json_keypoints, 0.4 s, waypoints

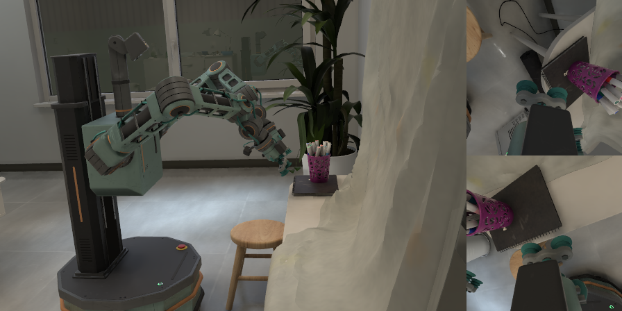R 641 -115 670, 57 13 -81, -15 -95 -27, 40. L 628 98 663, 55 -16 -82, 62 -59 52, 40. Camera 727 -1664 1114, -16 96 -24, 99 15 -6
{"right": {"points": [572.1, -131.1, 766.4, 645.5, -86.4, 677.5, 636.5, -143.6, 661.6]}, "left": {"points": [562.4, 116.7, 761.3, 646.5, 80.2, 678.3, 609.5, 115.6, 646.9]}}

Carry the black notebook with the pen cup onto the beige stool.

{"right": {"points": [633.1, -106.1, 741.8, 674.0, -64.9, 632.5, 674.4, -124.6, 626.6]}, "left": {"points": [618.7, 90.1, 743.0, 674.5, 57.5, 637.6, 634.9, 99.2, 620.8]}}
